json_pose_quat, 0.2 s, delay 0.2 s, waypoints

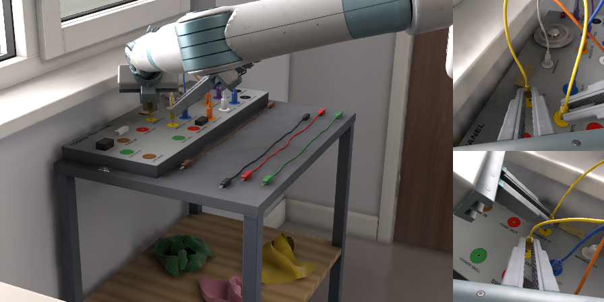R 722 49 851, 69 30 -66, 40 -92 1, 11. L 792 53 851, 37 -66 -66, -87 -49 0, 11. Base. Camera -82 1503 1394, 39 -84 -36, -90 -43 1
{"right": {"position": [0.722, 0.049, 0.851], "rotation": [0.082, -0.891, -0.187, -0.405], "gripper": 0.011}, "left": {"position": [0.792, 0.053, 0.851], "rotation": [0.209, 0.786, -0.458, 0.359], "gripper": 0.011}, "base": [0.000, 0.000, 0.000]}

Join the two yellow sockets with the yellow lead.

{"right": {"position": [0.722, 0.048, 0.829], "gripper": 0.000}, "left": {"position": [0.790, 0.052, 0.829], "gripper": 0.000}}
